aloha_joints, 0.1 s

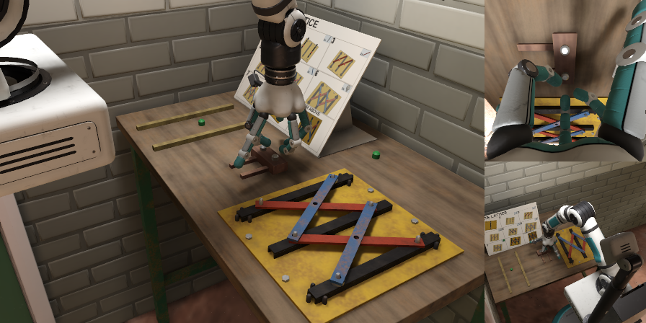R joints -11 47 105 0 27 70, 559 97 53, 0 0 -100, 51 -86 0, 27, tips 0 -22 133, 113 -36 129, 13 18 132, -13 17 133, -113 -36 129. Torso joints 770. Base. Camera 40 -538 512, 48 71 -52, 83 -56 0
[-0.189, 0.827, 1.835, -0.002, 0.479, 1.222, 0.17, 0.000, -0.022, 0.133, 0.113, -0.036, 0.129, 0.013, 0.018, 0.132, -0.013, 0.017, 0.133, -0.113, -0.036, 0.129, 0.770, 0.000, 0.000, 0.000]

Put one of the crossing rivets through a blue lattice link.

[-0.199, 0.853, 1.818, 0.000, 0.468, 1.229, 0.17, 0.000, -0.022, 0.133, 0.112, -0.037, 0.129, 0.013, 0.017, 0.132, -0.013, 0.018, 0.133, -0.113, -0.036, 0.130, 0.770, 0.000, 0.000, 0.000]
